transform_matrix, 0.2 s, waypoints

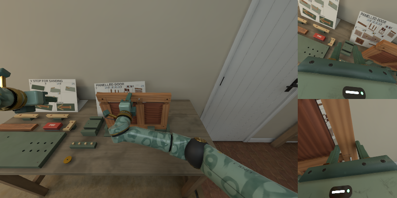R 577 103 316, 100 -4 2, -2 0 100, 50. L 476 443 385, 77 16 -61, 20 -98 -1, 36. Base. Head 0 36. Camera 128 0 646, 81 0 -59, 0 -100 0
right matrix: 0.042 -0.023 0.999 0.577 0.999 0.004 -0.042 0.103 -0.003 1.000 0.023 0.316; gripper: 0.050
left matrix: 0.601 0.205 0.773 0.476 0.122 -0.979 0.165 0.443 0.790 -0.005 -0.613 0.385; gripper: 0.036
base: 0.000 0.000 0.000
head: 0.000 0.629

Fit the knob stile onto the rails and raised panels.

right matrix: 0.043 -0.026 0.999 0.577 0.999 0.005 -0.043 0.103 -0.004 1.000 0.026 0.312; gripper: 0.038
left matrix: 0.601 0.205 0.773 0.475 0.122 -0.979 0.165 0.443 0.790 -0.005 -0.613 0.385
